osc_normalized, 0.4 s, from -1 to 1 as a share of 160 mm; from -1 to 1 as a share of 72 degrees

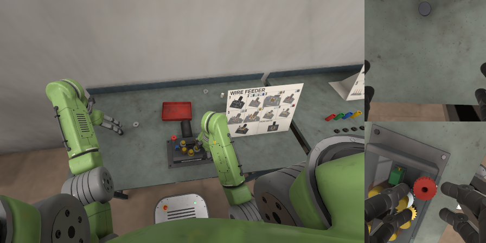R 341 -158 130, 0 0 -100, -94 -35 0, 37, tips 18 -26 146, 18 26 146, -18 25 147, -18 -25 146. L 467 311 221, 0 0 -100, 0 -100 0, 126, tips 18 74 147, 18 -74 147, -18 -74 147, -18 74 147. Base. Head -8 58. Camera 100 -9 812, 52 -7 -85, -14 -99 0

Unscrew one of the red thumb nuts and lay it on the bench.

[0.059, -0.002, 0.001, -0.003, -0.005, -0.436, 0.42, 0.000, 0.000, 0.000, 0.000, 0.000, 0.000, 0.000, 0.000, 0.000, 0.000, 0.000, 0.000, 0.000, 0.000, 0.000, 0.000, 0.000, 0.000, -1.00, 0.000, 0.000, 0.000, 0.000, 0.000, 0.000, 0.000, 0.000, 0.000, 0.000, 0.000, 0.000, 0.000, 0.000, 0.000, 0.000, 0.000]
